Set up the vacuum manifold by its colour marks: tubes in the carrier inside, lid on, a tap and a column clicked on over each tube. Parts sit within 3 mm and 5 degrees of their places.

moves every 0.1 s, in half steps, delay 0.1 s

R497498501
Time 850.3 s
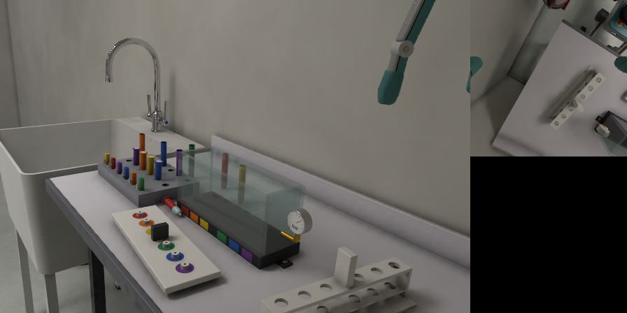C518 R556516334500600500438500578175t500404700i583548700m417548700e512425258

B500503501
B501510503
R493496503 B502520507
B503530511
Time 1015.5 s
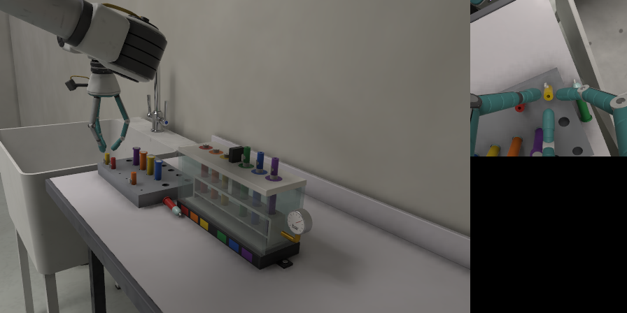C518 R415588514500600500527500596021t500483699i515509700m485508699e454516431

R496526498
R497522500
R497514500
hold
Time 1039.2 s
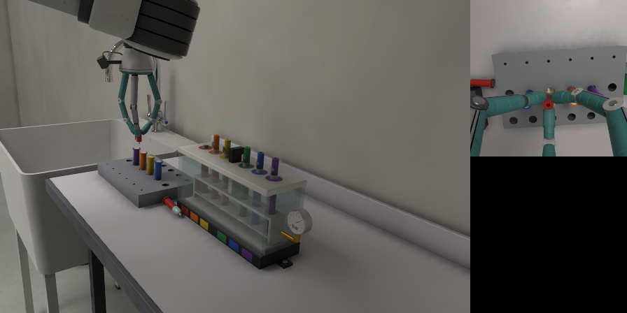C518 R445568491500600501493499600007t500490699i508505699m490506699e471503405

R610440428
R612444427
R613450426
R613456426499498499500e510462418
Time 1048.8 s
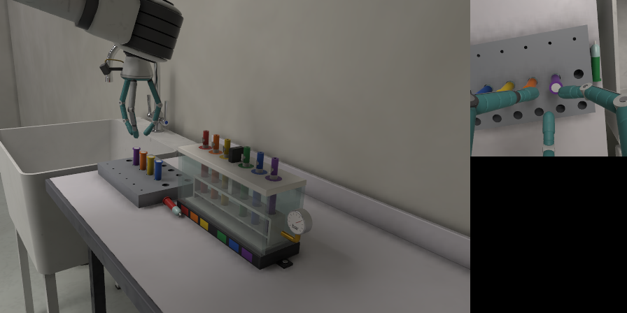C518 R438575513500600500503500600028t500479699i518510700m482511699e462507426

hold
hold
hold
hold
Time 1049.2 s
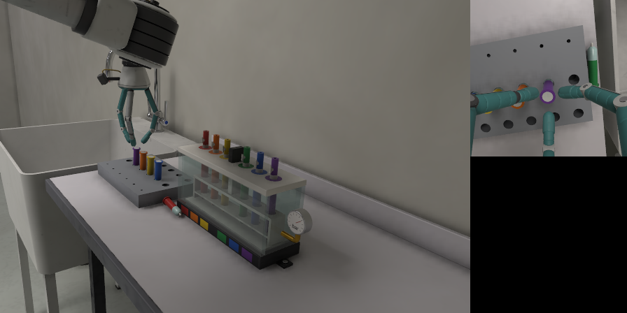C518 R435582516500600500504500600028t500479699i518510700m482511699e460509427

hold
hold
R499498499
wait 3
R497504500
R497514500
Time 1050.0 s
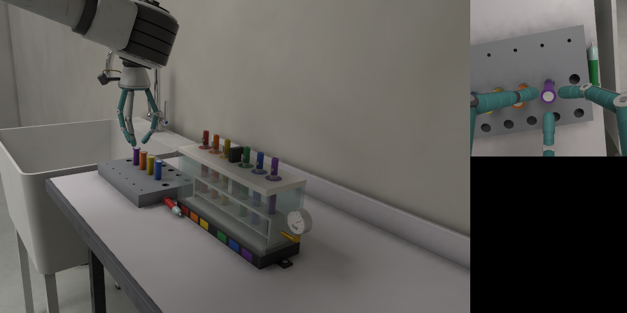C518 R435582515500600500504500600028t500479699i518510700m482511699e460509427

R497532500
R497546500
R497550500
R497544500
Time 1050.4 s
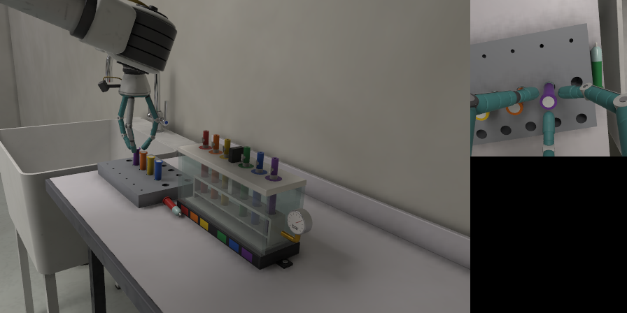C518 R435588515500600500504500600028t500479699i518510700m482511699e459511427

R496528498
R496514498
R497502500
Rt500502500i497499500m502499500
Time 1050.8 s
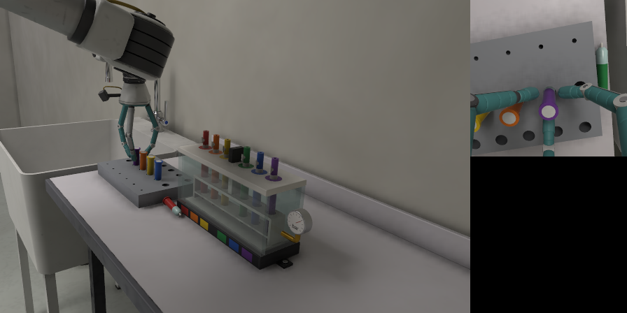C518 R435593515500600500504500600028t500479699i518510700m482511699e458514426

Rt500505500i495498500m507496500
Rm504497500
Rt500505500i495497500m504497500
Rt500504500i496497500m503498500
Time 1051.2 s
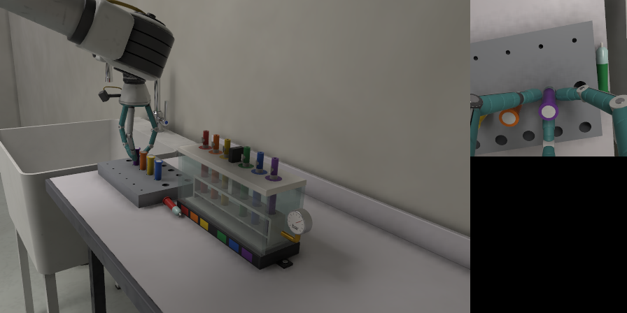C518 R435593515500600500504500600018t500484699i514508700m487507699e458514426

Rt500501499i498499499m502499499
Rt500506497i491495496m509495496
Rt500513495i483490492m517490493
R497492500t500517494i478488490m521488491
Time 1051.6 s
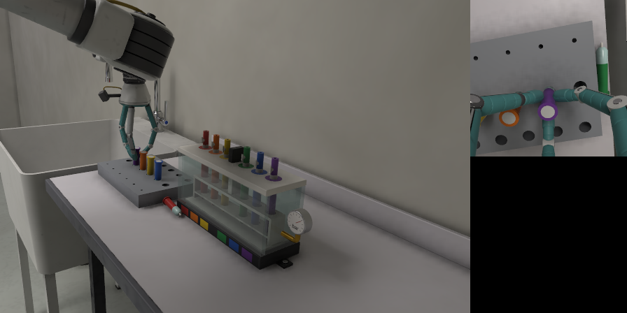C518 R435593515500600500504500600013t500486698i511506699m489506699e458514426

R497468500i479488491
R497436500
R500404497t500515495
R505386490e523446498
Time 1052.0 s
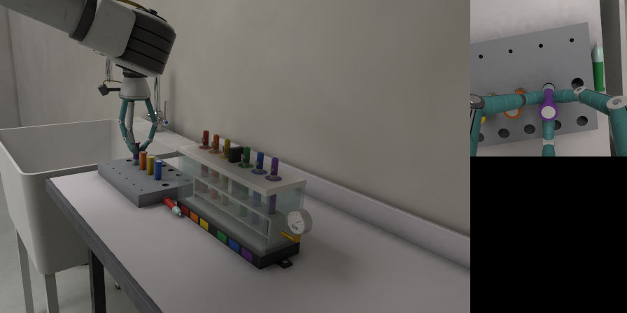C518 R435587516500600501504499600011t500488698i510506699m490506698e459513426

R521380473e532440482
R537384454
R555396435
R567408422499500499500
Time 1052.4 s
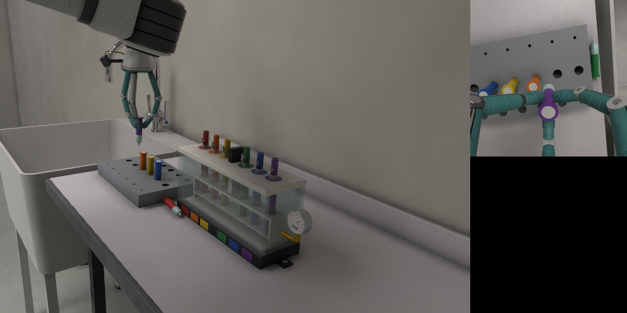C518 R440568511500600501504499600011t500488698i510506699m490506698e464504423

R573420414
R576426411
R579432408
R579438405
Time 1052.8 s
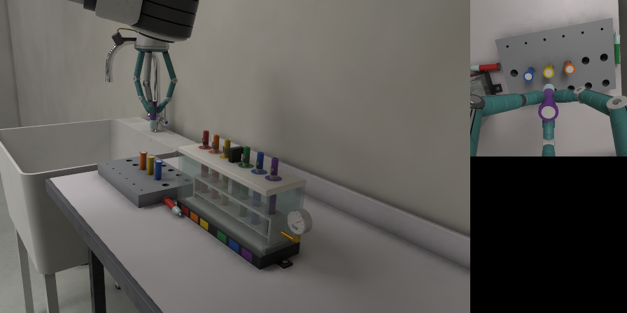C518 R452555497501600501504499600011t500488698i510506699m490506698e471497410

R582442406499500499500e526464399
R583446404e520466399
R582450403e516464397
R584452401499500499500
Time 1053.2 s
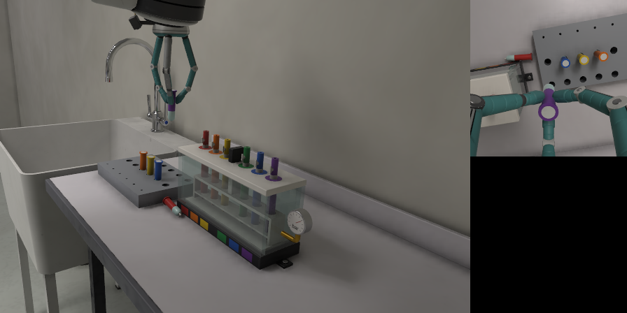C518 R467545481501600501504499600011t500488698i510506699m490506698e476491393

R584456401
R585458400499500499500
R588462400
R588466400499500499500
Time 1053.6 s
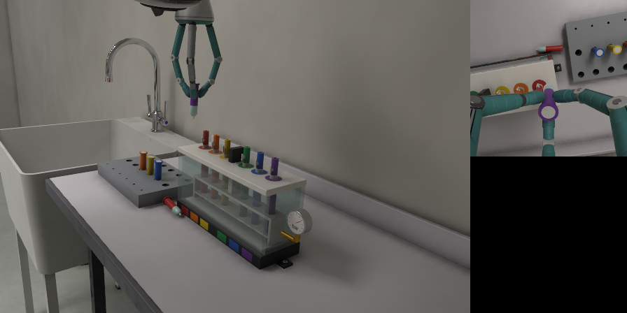C518 R482539464502600501503499600011t500488698i510506699m490506698e477486376

R587468399
R588474397497500497500
R588478397
R588484397
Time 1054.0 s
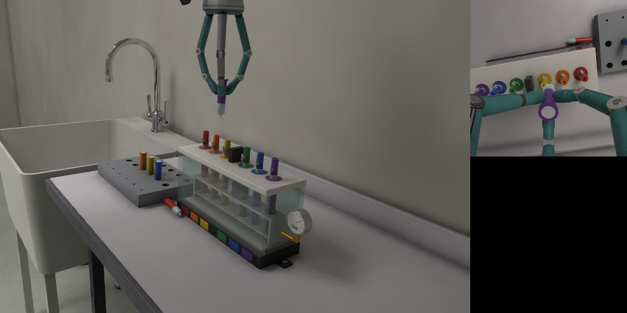C518 R497534447502600500503500600011t500488698i510506699m490506698e476483362

R588492397500500497500e479482425
R588502397
R582520403
R571540415
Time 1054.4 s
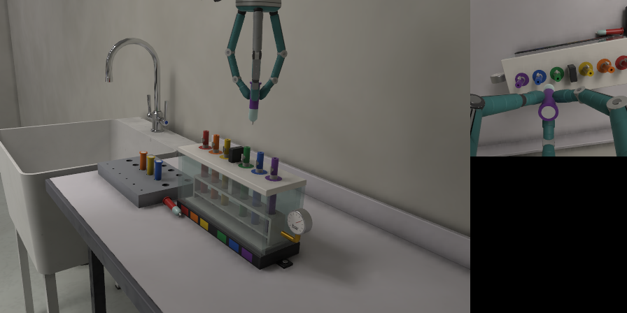C518 R511533433503600500503500600011t500488698i510506699m490506698e473481350

R549550440
R528550465
R509534486m521487491
hold
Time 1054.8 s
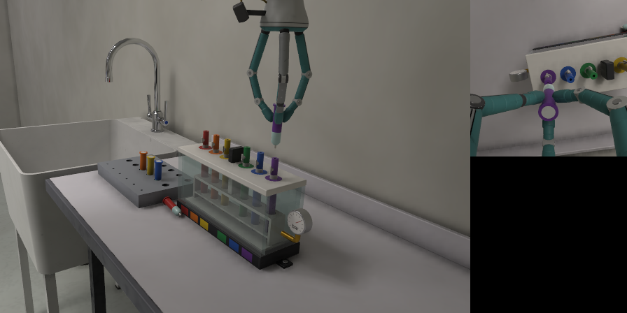C518 R521541421503600500503500600011t500488698i510506699m490506698e470481343

R497504500500500497500
hold
hold
hold
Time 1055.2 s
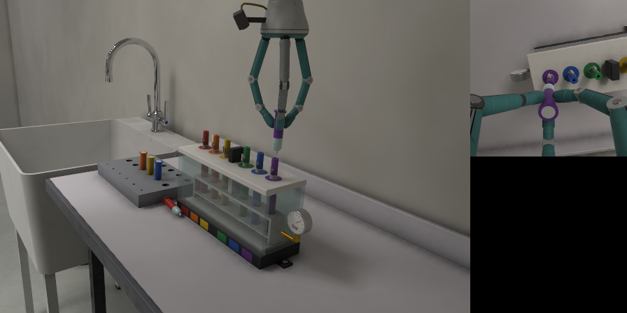C518 R522543420504600500503500600010t500488698i510506699m490506699e470481343

hold
hold
R494496503
hold
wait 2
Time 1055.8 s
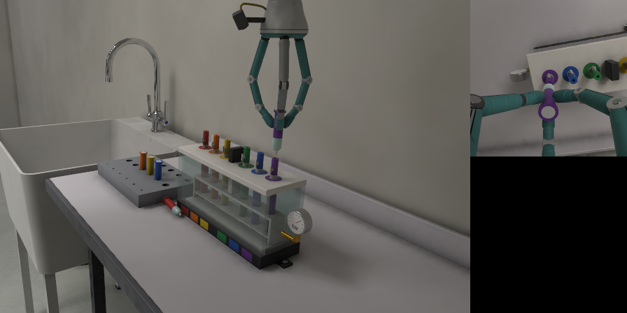C518 R522543421504600500503500600010t500488698i510506699m490506699e470481343

hold
R496498498
R496502498503500500500
R496506498
R497508500
R496508501
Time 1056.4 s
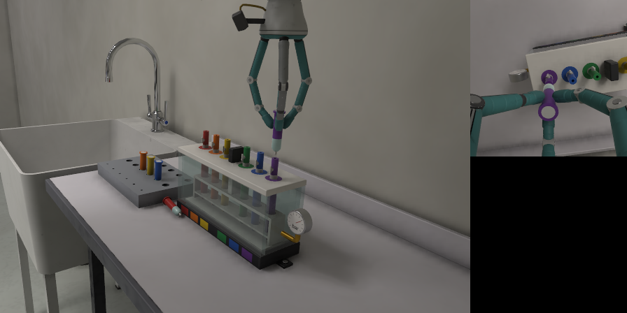C518 R521544421504600501503499600010t500488698i510506699m490506699e470481342

R496510501
R496510501
R496510498
hold
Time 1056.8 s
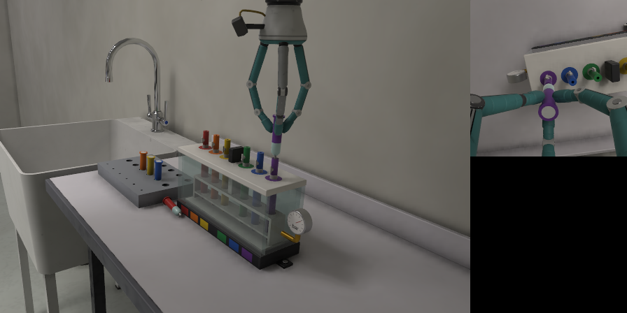C518 R521546421504600501503498600010t500488698i510506699m490506699e470481342

hold
R497498500
hold
hold
hold
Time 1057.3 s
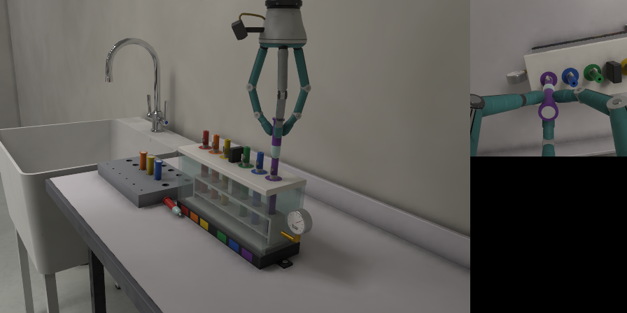C518 R521547421504600501503498600010t500488698i510506699m490506699e469481342

R497500500
R497502500
R497508500
R497516500
R497524500
R496530498
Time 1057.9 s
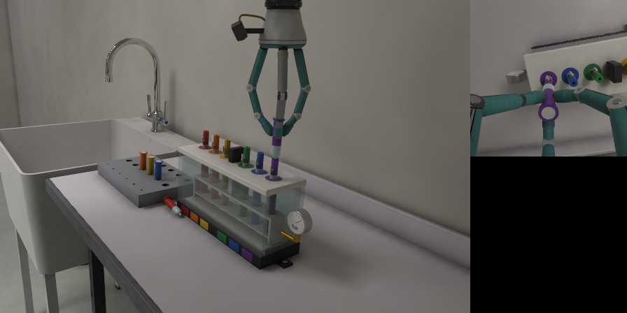C518 R521547421505600502503498600010t500488698i510506698m490506698e469482342

R496532498
hold
R497520500
R497510500
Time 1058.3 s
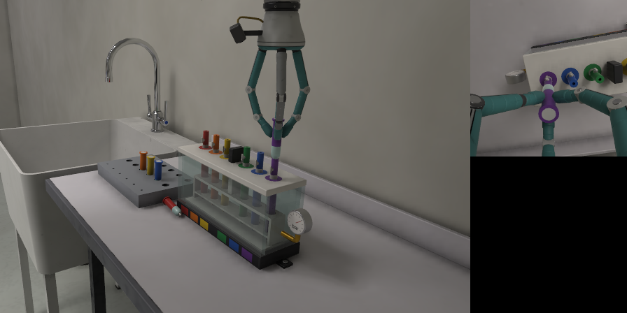C518 R521548421505600502504498600010t500488698i510506698m490506698e469482342

R497504500
R497498500
R497498500
R497498500
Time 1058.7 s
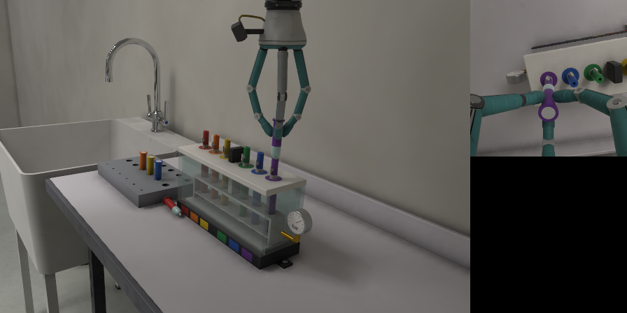C518 R521547421504600502504498600010t500488698i510506698m490506698e469482342

hold
R494496500
hold
hold
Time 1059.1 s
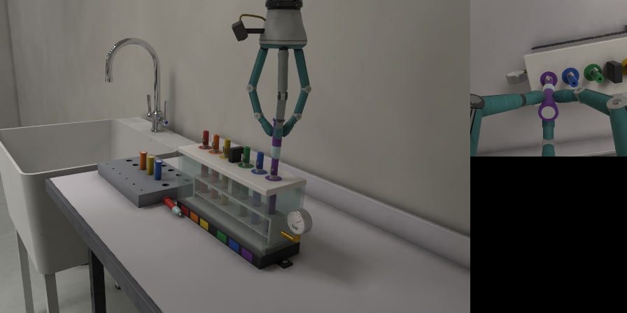C518 R522547421504600501503498600010t500488698i510506698m490506699e469482342

hold
Rt500508498i489494496m511494496
R497498500t500501500i500500501m501500500
Rt500499500i501500500m499500500
Rt500499500i501501500m499501500
R497496500t500498499i501501499m499501499
R497492500t500497500i502501500m498501500
R496486501t500491500i507504500m493504500
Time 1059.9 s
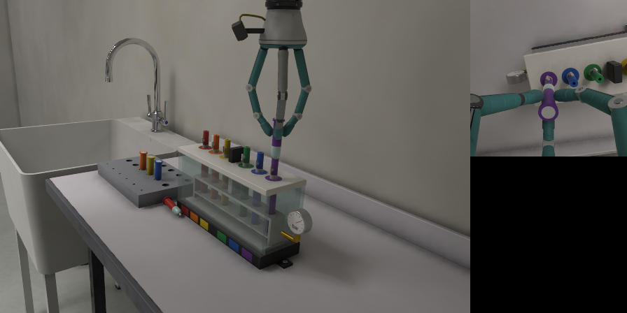C518 R522547421504600501503498600015t500486698i512507699m488507699e469482342

R496478501t500493501i507504501m493504501
R496460501t500495501
R493442504i503501500
R476436518500498500500m499501500
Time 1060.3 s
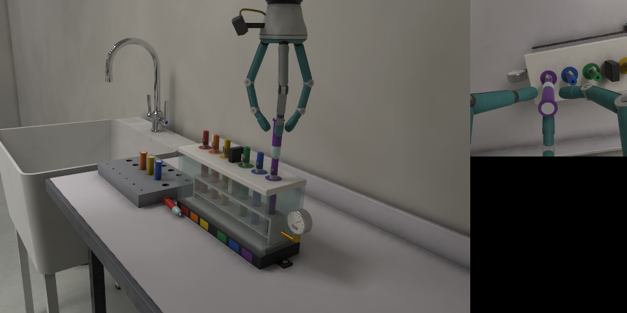C518 R521544421504600501503498600031t500477699i519511700m481511699e470481342

R457442539500494500500t500502500i498499500m501499500
R434462564500490500500t500504499i494497498m506497498
R419482583499488501500t500501500i499500500m502499500
R408502592499486501500t500504499i495497499m506497499e518508551
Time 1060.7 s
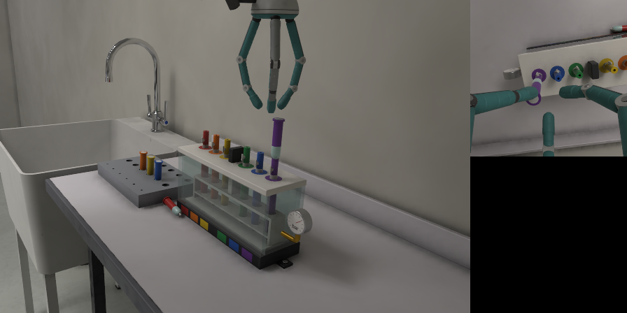C518 R516535426504600502501498600028t500479699i518510699m482510699e471481345

R407516597499486501500t500499501i502501501m498501501e519508558
R407526594499486501500
R407534594500486503500t500498501
R408538592500486503500
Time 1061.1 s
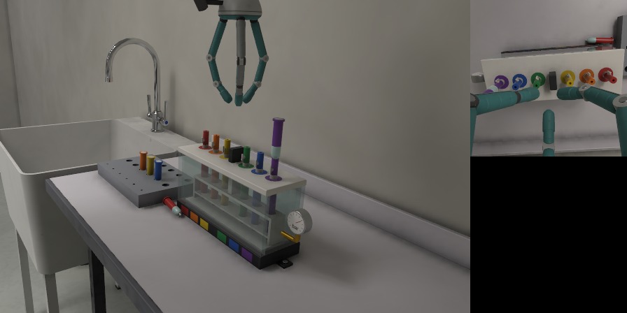C518 R501537442504600501493499600026t500480699i517510699m484510699e474482355

R408544592500486503500
R408548590500488503500
R410552588500488503500
R411558587499488501500
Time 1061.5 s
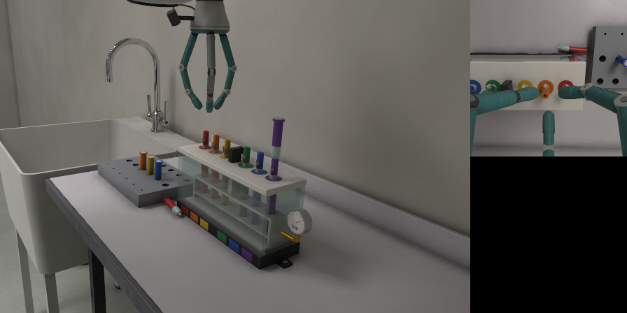C518 R487544457502600501485500599028t500479700i518510699m482510699e476487367

R414560587500486500500
R416566586501488501500
R417570582501488501500e493534576
R422578578501488501500e489538574
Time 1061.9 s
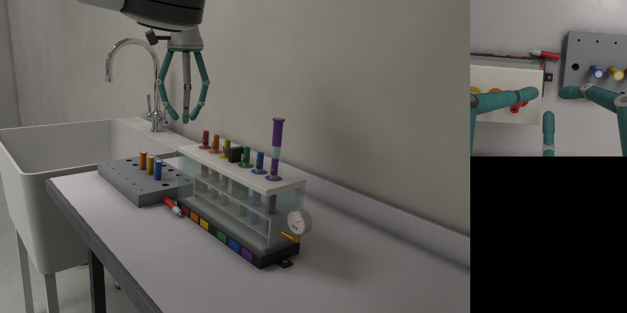C518 R473555472501600500478500598028t500479700i518510699m482510699e477493381

R426582574501488501500
R435592563500490500500
R445592552500492500500
R461584535
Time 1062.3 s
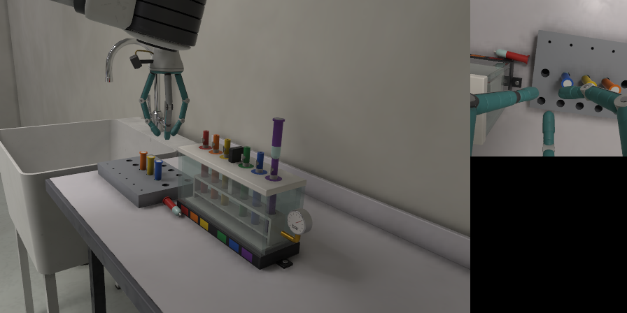C518 R460569485500600500471500596028t500479700i518510699m482510699e474500394

R476566521
R488540508
hold
hold
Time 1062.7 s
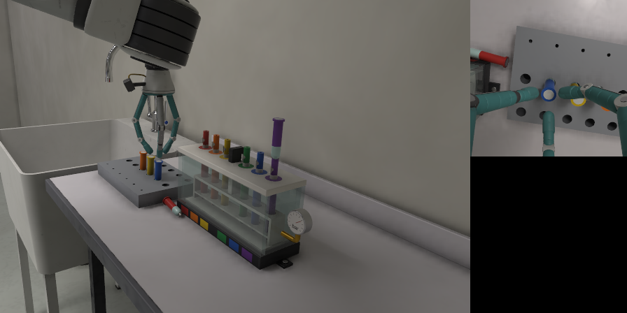C518 R456581489500600499470501595028t500479700i518510699m482510699e472507399

R497498500
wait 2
R497504500
R497512500501500501500
R497530500
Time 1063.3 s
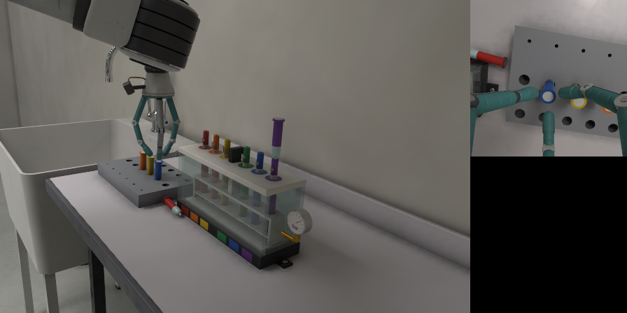C518 R456582489500600500470500595028t500479700i518510699m482510699e471507399

R497544500
R497550500
R497546500
R497530500
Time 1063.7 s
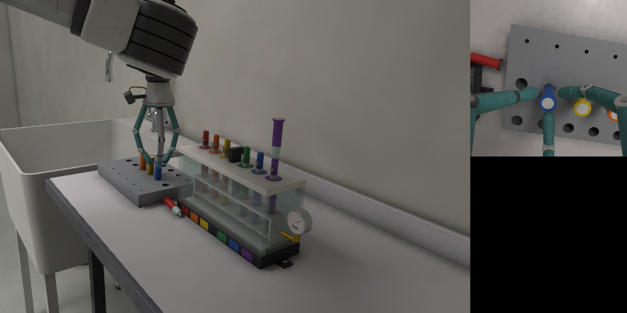C518 R455589489499600500470500595028t500479700i518510699m482510699e471510399

hold
hold
Rt500503500i498499500m502499500
Rt500505500i493496500m504498500
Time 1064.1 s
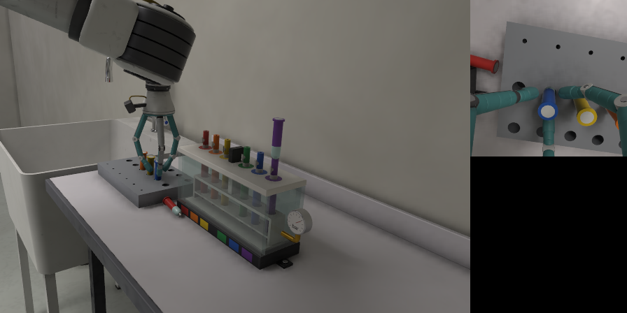C518 R456593489499600500470500595028t500479700i518510699m482510699e470512399

Rt500505500i492495500
Rt500505500i496498500m504498500
Rt500505500i497499500m504498500
Rm504498500
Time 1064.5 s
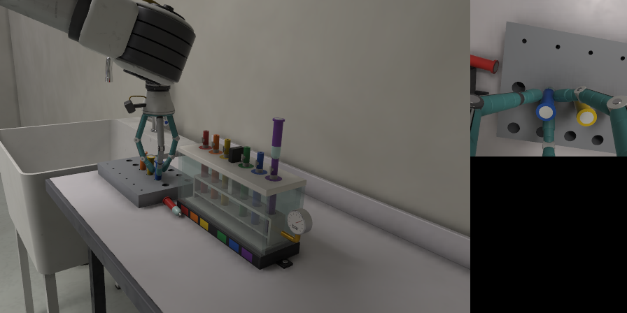C518 R455593489500600500470500595017t500484700i511506699m486508699e470512399

Rt500506497i492495497m507496497
Rt500511495i484490493m514491493
R497492500t500515494i480488491m519488491
R497468500t500516494i479487490m520488491
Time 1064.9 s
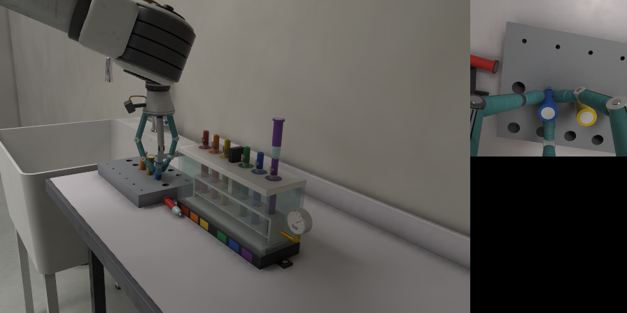C518 R455593489500600500470500595012t500488699i510506699m489507699e470512399

R497438500t500510497i486491494m513492495
R499406499e516454499
R502384496
R511370488499502499500m514492494
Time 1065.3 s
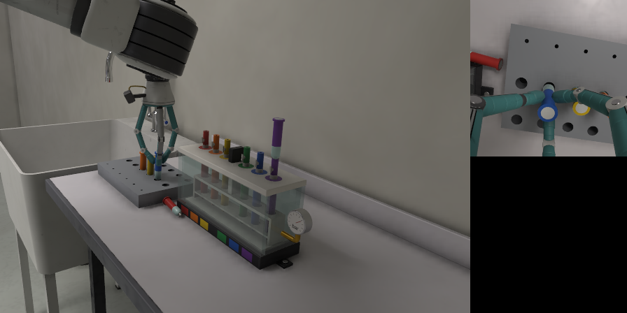C518 R455585489500600500470499595011t500488699i509506699m489507699e471508399

R521370473499506499500
R535378458499508499500
R550388445500510500500
R559400434500512500500
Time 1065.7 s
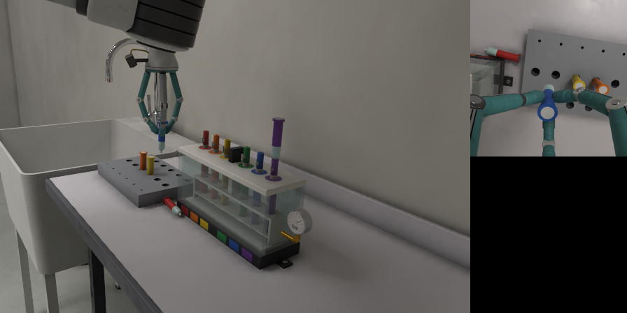C518 R459564486501600500472500596011t500488699i509506699m489507699e474499396

R566410427499514499500
R572420422497516500500
R577428418499518499500
R580436413499518499500
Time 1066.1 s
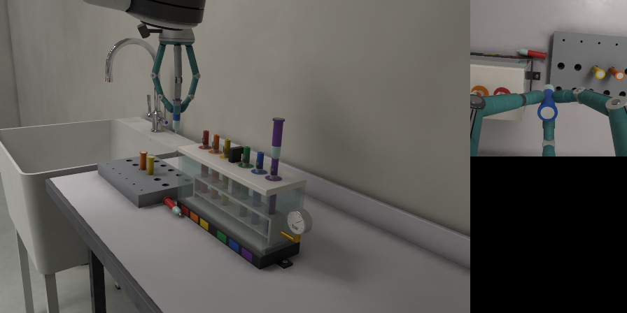C518 R470549475501600500479500598011t500488699i509506699m489507699e477491384

R583444410499518499500
R585450409499518499500e495468416
R586458407499520499500
R588464406497520497500
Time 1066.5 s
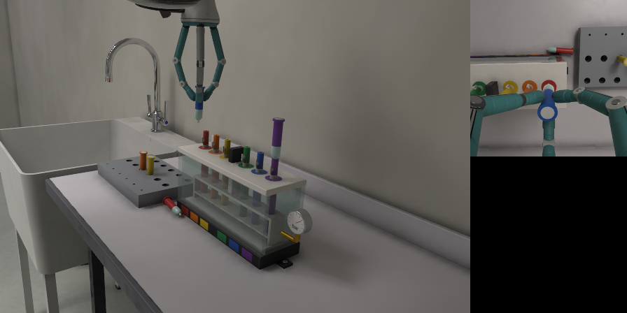C518 R485539460501600500490500599011t500488699i509506699m489507699e477486370

R588472406497520497500
R589482405497520497500
R589494405499520496500
R583512410500518497500
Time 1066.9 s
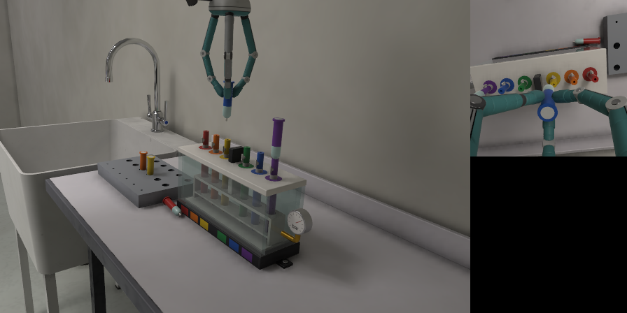C518 R500535444502600499501501600011t500488699i509506699m489507699e475483358

R573530419500516497500
R550542442
R530544465499506499500
R511530485
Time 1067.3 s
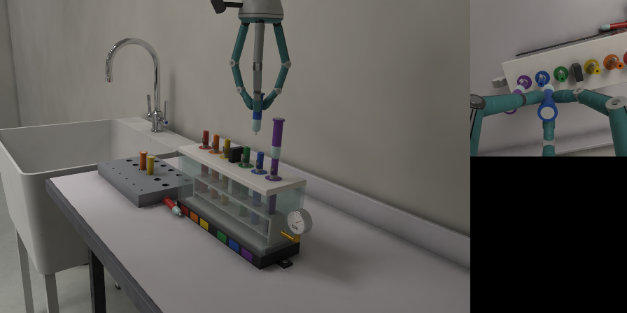C518 R513539430503600499511501599011t500488699i509506699m489507699e472482349

R502516496499502499500
hold
R496498501
hold
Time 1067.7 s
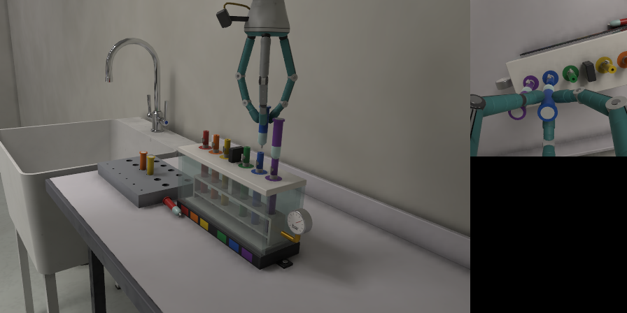C518 R515543428503600498512501599011t500488699i509506699m489507699e472483348

hold
R494498500501500499500
R494502500504500499500
R494506500
R494508500
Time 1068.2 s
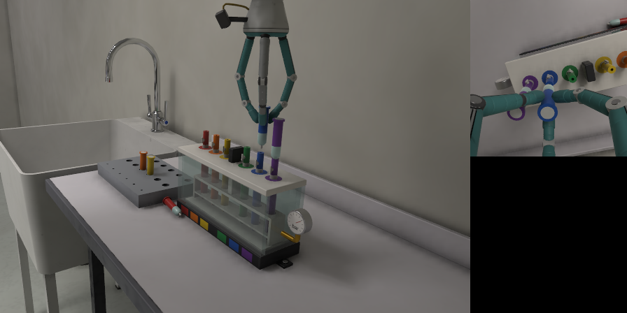C518 R515543429504600499512501599011t500488699i509506699m489507699e472483347

R496508501
R497510500
R497510500
R496508498
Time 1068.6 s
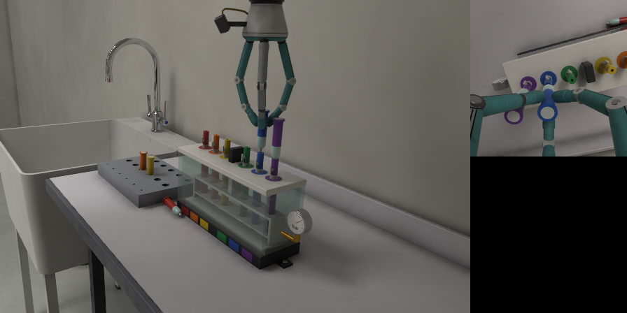C518 R515545429504600500512500599011t500488699i509506699m489507699e471483347

R496504498i485492494
hold
hold
hold
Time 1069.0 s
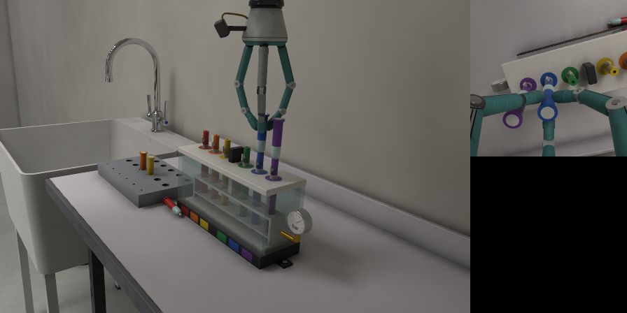C518 R515547429504600500512500599011t500488699i509506699m489507699e471483346

R497500500
R497502500
R497508500
R497516500t500511496i484490493m515491494
R497522500t500513496i482489492m517490493
R497528500t500514495i480488491m519489492
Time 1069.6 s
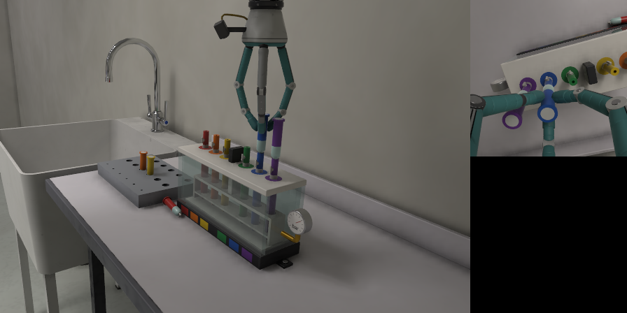C518 R515547429504600500512499599011t500488698i509506698m489507698e471483346

R496532498t500515494i479488490m520488491
Rt500516494i480488491
R496518498
R497504500
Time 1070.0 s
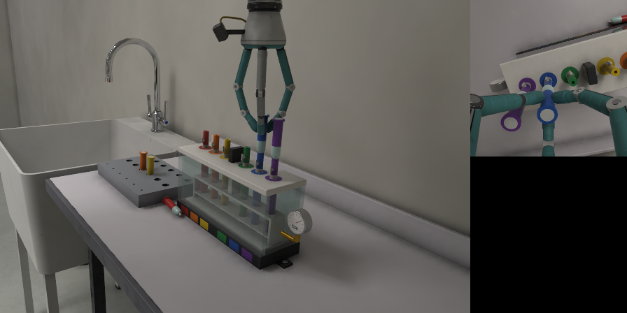C518 R515548429505600501512499599010t500488698i509505697m489506697e471484346

R497498500
R497494500
R496492498
hold
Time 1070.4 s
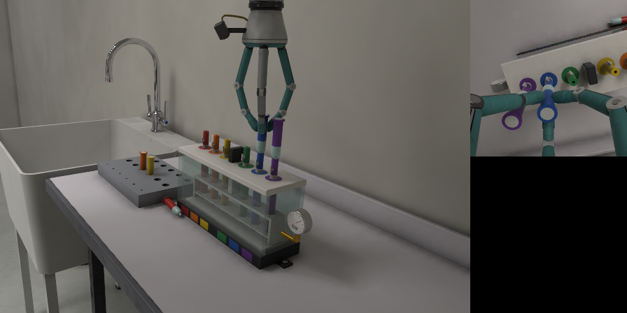C518 R515547429504600500512499599010t500488698i509505698m489506698e471484347

R496492498t500514496i482490493m517490494
Rt500511497i486492494m513492495
R496492501
R496492501t500512496i484490493m515491494
